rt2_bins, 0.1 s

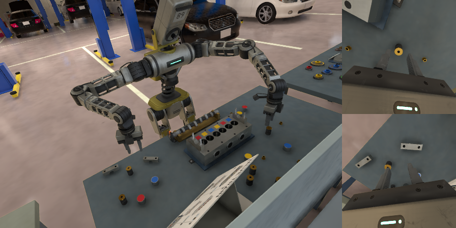R 311 -422 133, 0 1 -100, 43 90 1, 46. L 572 246 88, -1 -1 -100, -23 97 0, 45. Base. Camera 975 -560 758, -72 39 -57, 56 82 -14

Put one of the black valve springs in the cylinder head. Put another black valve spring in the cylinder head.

0 128 117 118 127 127 124 149 129 127 127 128 128 129 150 128 128 128
